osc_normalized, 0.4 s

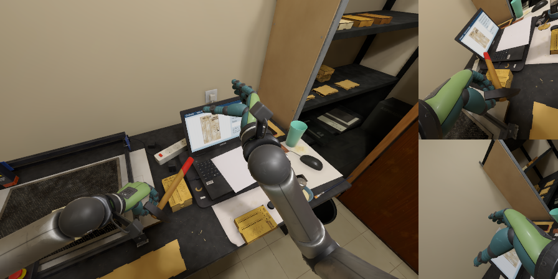R 530 -106 469, 79 60 -9, 61 -76 24, 96, tips 15 -12 123, 21 106 124, 4 106 125, -13 107 122, -28 104 102. L 416 138 165, 8 -7 -99, -87 48 -11, 18, tips 15 -29 124, 26 -62 125, 8 -62 125, -10 -43 56, -22 -42 51. Camera 132 -12 697, 72 -11 -68, -15 -99 0

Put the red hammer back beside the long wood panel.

[0.000, 0.000, 0.000, 0.000, 0.000, 0.000, -1.00, 0.000, 0.000, 0.000, 0.000, 0.000, 0.000, 0.000, 0.000, 0.000, 0.000, 0.000, 0.000, 0.000, 0.000, 0.000, -0.198, -0.002, -0.081, -0.004, -0.062, -0.423, 0.93, 0.008, 0.000, -0.006, -0.005, 0.006, -0.005, 0.000, 0.000, 0.000, 0.000, 0.000, 0.000, 0.000, 0.000, 0.000]
